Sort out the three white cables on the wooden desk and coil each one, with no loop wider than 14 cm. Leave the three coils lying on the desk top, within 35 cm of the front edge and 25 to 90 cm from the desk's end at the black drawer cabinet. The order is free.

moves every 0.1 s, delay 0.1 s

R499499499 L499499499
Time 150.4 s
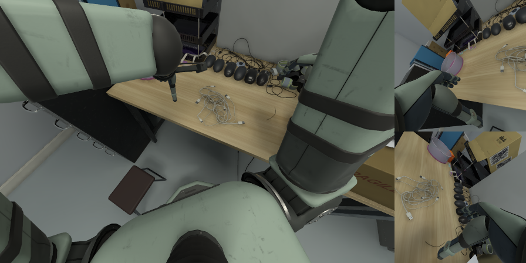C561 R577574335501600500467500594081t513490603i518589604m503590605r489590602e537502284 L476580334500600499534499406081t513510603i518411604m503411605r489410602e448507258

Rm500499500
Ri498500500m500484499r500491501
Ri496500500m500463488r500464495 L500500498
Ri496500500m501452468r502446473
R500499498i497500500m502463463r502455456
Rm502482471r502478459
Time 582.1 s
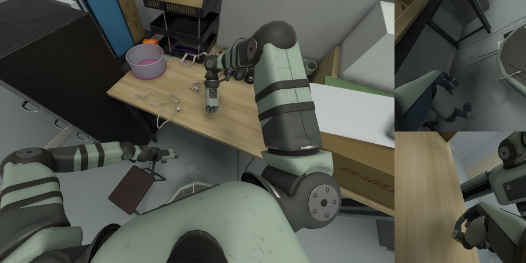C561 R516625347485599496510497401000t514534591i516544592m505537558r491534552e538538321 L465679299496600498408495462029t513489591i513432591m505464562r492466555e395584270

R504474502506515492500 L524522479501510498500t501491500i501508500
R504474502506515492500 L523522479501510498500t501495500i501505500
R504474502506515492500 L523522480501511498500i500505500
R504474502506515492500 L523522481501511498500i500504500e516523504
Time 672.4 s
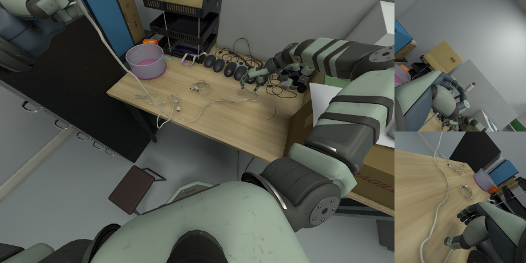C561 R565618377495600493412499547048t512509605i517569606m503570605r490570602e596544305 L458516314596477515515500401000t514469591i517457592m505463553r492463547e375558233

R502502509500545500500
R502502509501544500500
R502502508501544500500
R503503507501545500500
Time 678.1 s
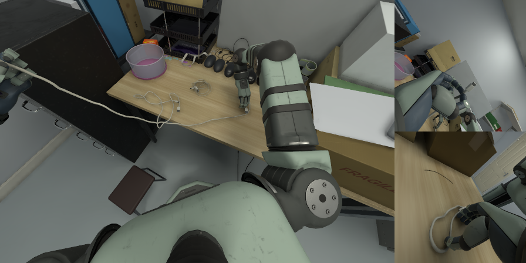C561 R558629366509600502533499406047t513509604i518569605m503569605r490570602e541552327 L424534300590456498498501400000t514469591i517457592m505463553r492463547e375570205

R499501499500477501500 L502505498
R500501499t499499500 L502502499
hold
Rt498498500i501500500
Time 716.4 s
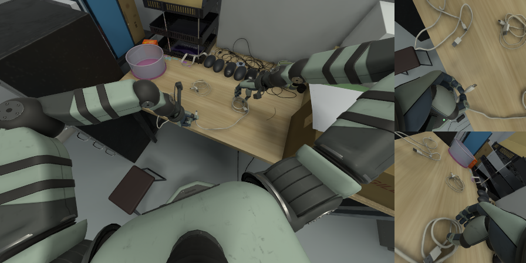C561 R552621363492600496461500592033t513517605i518562605m503562605r489563602e589524296 L498619328586550514551416481000t514469591i517457592m505463553r492463547e416555286

R499499500501549500500
R499499501500547500500
R499499501500546500500e441491525
R499500501500548500500
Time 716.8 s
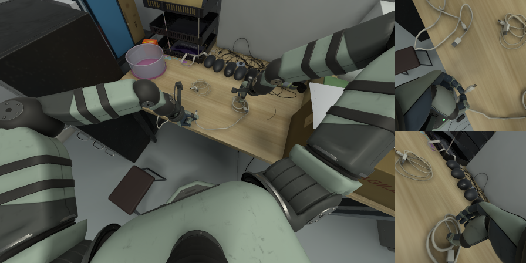C561 R552621363492600502524500597033t513517605i518562605m503562605r489563602e576519301 L499619328586550514551416481000t514469591i517457592m505463553r492463547e416555286

R500500500500552500500
R501500501500555499500
R502500500500557499500
R502500500500557499500
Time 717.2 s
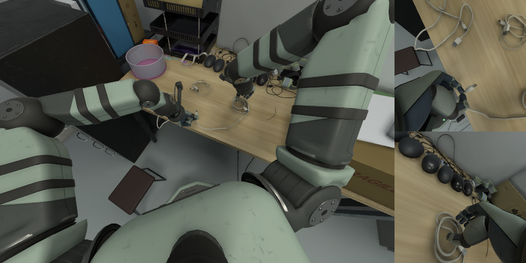C561 R553621365497600508589499546033t513517605i518562605m503562605r489563602e547523312 L499619328586550514551416481000t514469591i517457592m505463553r492463547e417555286

R502500499500557500500
R502500498500557500500e469535519
R503501497500557499500e464537516
R502502497500556499500e466542514
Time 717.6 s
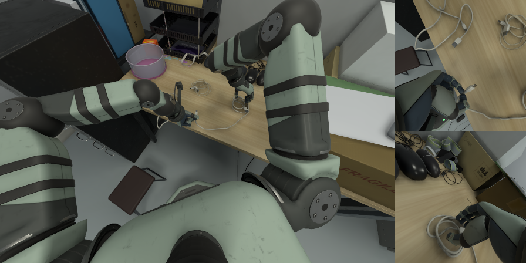C561 R554621364504600507593499463033t513517605i518562605m503562605r489563602e534536320 L499619328586550514551416481000t514469591i517457592m505463553r492463547e417555286

R501503497500557500500e475549515
R501504497500553500500
R500504497500544500500
R500504497500535501500
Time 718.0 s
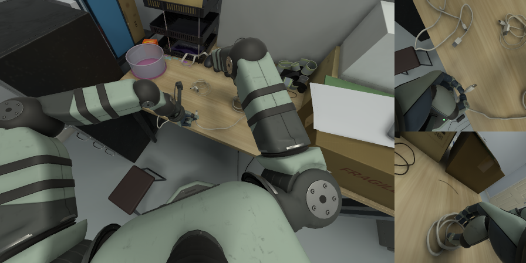C561 R555622364509600503538499408033t513517605i518562605m503562605r489563602e528554325 L499619328586550514551416481000t514469591i517457592m505463553r492463547e417555286

R500502496500527501500e515511506
R500502497500520500500e515502504
R500505498500510500500
R500508498
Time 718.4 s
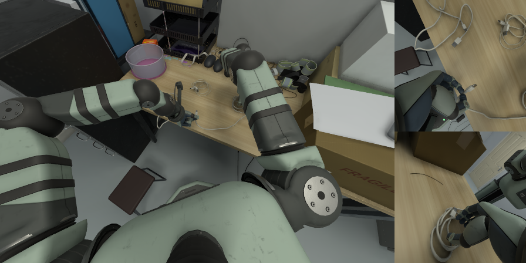C561 R555624363509600499503499400033t513517605i518562605m503562605r489563602e533557327 L499619328586550514551416481000t514469591i517457592m505463553r492463547e417555286

R499509498
R499507498
R500506498
R500504498
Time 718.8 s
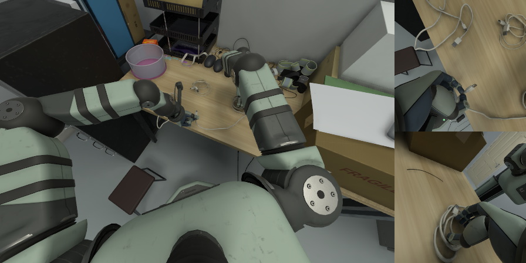C561 R555628363509600499502499400033t513517605i517562605m503562605r489563602e534559327 L499619328586550514551416481000t514469591i517457592m505463553r492463547e417555286

R500503498
R499503499
hold
R500501498
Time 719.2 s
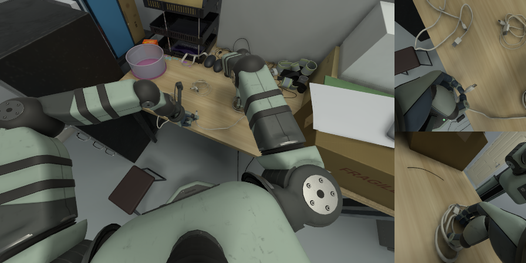C561 R555629363509600499502499400033t513517604i518562605m503562605r489563602e534560328 L499619328586550514551416481000t514469591i517457592m505463553r492463547e417555286

hold
hold
R500501499500491500500i500501501
R500501499500480501500i500502501 L500500499
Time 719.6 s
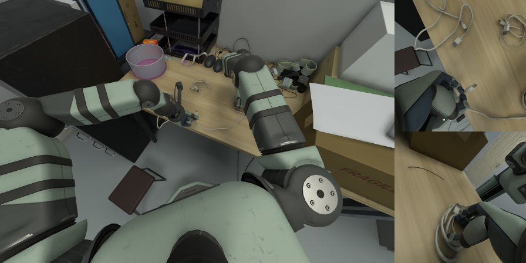C561 R555629363509600499504499400033t513517604i517561605m503562605r489563602e534560327 L499619328586550514551416481000t514469591i517457592m505463553r492463547e417555286

R499501499500471501500
R498501499500466500500 L500500499499500501500
R497501500501460500500
R497501500500456501500t498499500i501499499e497467489 L500500500
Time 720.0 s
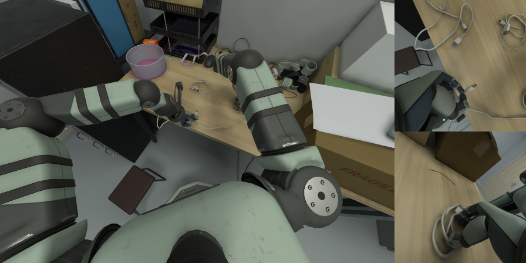C561 R555629363508600502539499408033t514517604i517564606m503562605r489563602e530555326 L499619328586550513552416482000t514469591i517457592m505463553r492463547e417555286

R495501499500455501500i501498499
R492501498501455500500t498498500 L500501499
R489501497501454500500i501498500 L500501499500500501500
R487501495500453501500i501498500
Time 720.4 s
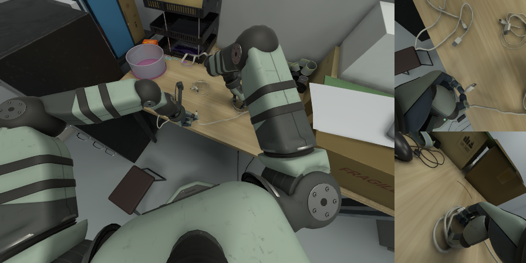C561 R552629363505600507590499456032t513518604i517563605m503562605r489563602e529537319 L499620328585551513552417482000t514469591i517457592m505463553r492463547e418555286

R485501494500454501500t497497500m500500501r501500500
R484501493500454501500 L499500499
R485501493500454500500 L499500499500500501500
R485502493500454501500t499498501 L500501499
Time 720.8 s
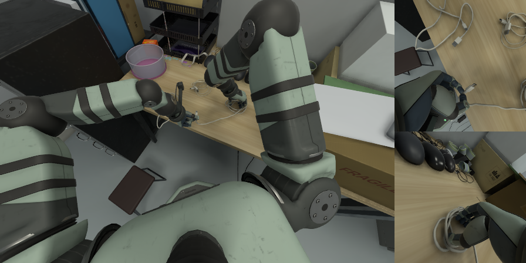C561 R547629362499600508598499521033t512516604i518561605m503563605r490563602e529526312 L499620328585551513553417482000t514469591i517457592m505463553r492463547e418555287

R486502494500454501500i500501501m501498501
R486502494500455501500i500502501r499500500
R487502493500454501500 L500500500500500501500
R487501493500454501500t500498500 L500501500
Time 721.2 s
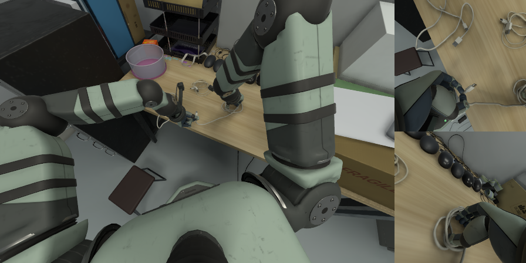C561 R542629360495600507570498571033t512516605i518561606m503562605r490562602e533521309 L499620328584552513554417482000t514469591i517457592m505463553r492463547e418555287

R488501493500455501500i500501500 L501501500
R488501494500455501500 L502501500500500501500
R488500494500455501500 L502500500
R489500494500454501500t500499499m500502500 L502500500499499501500
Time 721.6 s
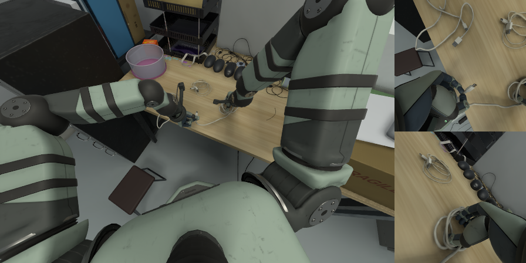C561 R537629358492600502511499599033t512516605i518562606m504560605r489562602e551518308 L499621329584553513555418482000t514469591i517457592m505463553r492463547e420555287

R489500494500454501500 L502501500499499501500
R489500494500455501500t501500499i500501499m500503500 L502501500499500501500
R489499494500455500500m500503501 L502501500499500501500
R491499495500458500500 L502500500499499501500
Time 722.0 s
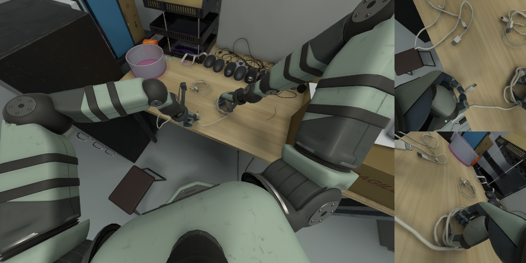C561 R531630355493600496441499581033t513516604i518562605m504562605r489562602e570523308 L500621329583555513556419484000t514469591i517457592m505463553r492463547e422554288

R494499497500473501500
R498500498500490501500t500502500i500500501m500499500r500497500
Rt500507499i500497500m500498499r500495500
Rt500509499i500496500m500497499
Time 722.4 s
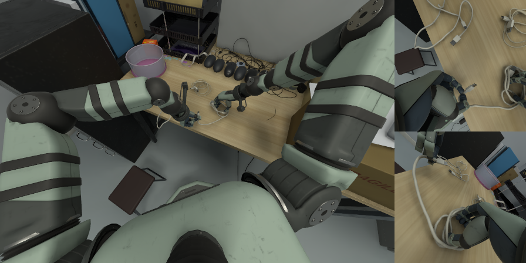C561 R530630354494600494418499557033t513517604i518562605m504562605r489561602e571525309 L501622329582556513557419485000t514469591i517457592m505463553r492463547e423554288

Ri500496499m500497499r500496500
R500499499t500503500i500498500m500498500
Rr500497500
Rt499498501m500499501
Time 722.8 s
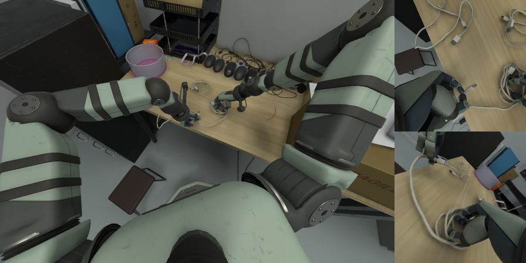C561 R530630354494600493418499557022t513524603i518558605m504559604r489557602e571525309 L501622329582556513557419485000t514469591i517457592m505463553r492463547e423554288

Rr500498500
Rm500499500r500498500
Rm500499500r500498500
Rt500499500
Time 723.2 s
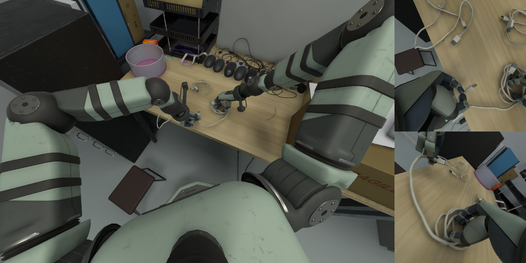C561 R530630354494600493418499557023t513522604i518558605m504558605r489554602e571525309 L501622329582556513557419485000t514469591i517457592m505463553r492463547e423554288

R499499499500496500500 L500500499
R498499499500487500500r500499500 L500501499500500501500
R497500498501478500500 L501502499
R497500498501471500500t500499500 L502502500
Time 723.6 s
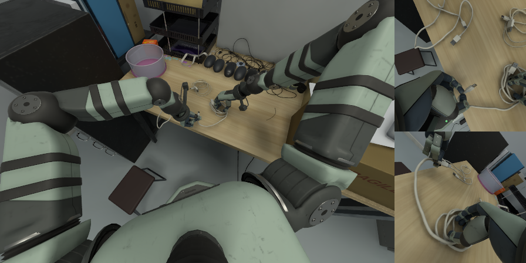C561 R529630354495600493409499542024t513521604i517558605m504558605r489553602e570527311 L501622329581556513558420485000t514469591i517457592m505463553r492463547e424554289

R496499498500465500500 L502502500499500501500
R495499498500460500500 L502502500
R496500497500461500500 L502501499500500501500
R497500497500469500500 L502501499500500501500
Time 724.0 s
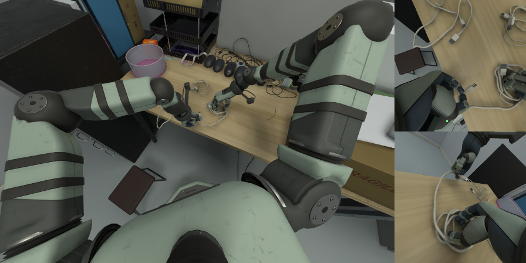C561 R528630353500600492401499488024t513521604i517558605m504558605r489553602e565532316 L502623329581558513559420486000t514469591i517457592m505463553r492463547e426554289

R498499498500477500500 L501501499
R498499498500481500500 L501501499500499501500
R498500498500481500500 L501500500
R498500498500481500500 L502500501
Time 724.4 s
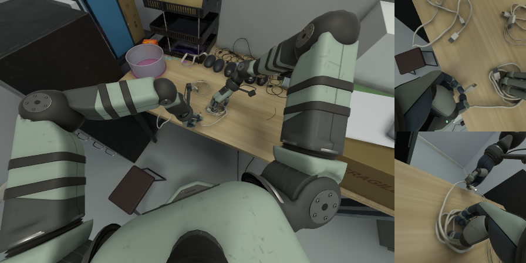C561 R527629353502600492408499461024t513521604i517558605m504558605r489553602e561535319 L503624330580559513560421487000t514469591i517457592m505463553r492463547e427554289

R498500498500479500500 L502500501499499500500
R497500498500475500500 L503500500
R497500499500469500500 L503500501499499501500
R496500498501462500500 L503500502499498501500
